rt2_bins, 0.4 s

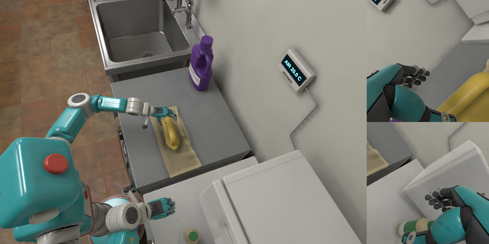R 313 -106 242, 8 0 -100, 100 0 8, 50, tips 10 1 82, 14 61 83, 3 61 82, -8 61 80, -18 62 71. L 444 224 134, 37 -22 -90, -91 10 -40, 60, tips 10 4 82, 14 -66 83, 3 -65 83, -8 -66 80, -19 -66 69. Camera 301 -180 906, 23 43 -87, 94 -34 8

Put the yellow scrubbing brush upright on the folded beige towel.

0 128 128 128 128 128 128 51 128 128 128 128 128 128 128 128 128 128 128 128 128 128 128 87 158 158 148 153 146 14 128 128 128 128 128 128 128 128 128 128 128 128 128 128 128
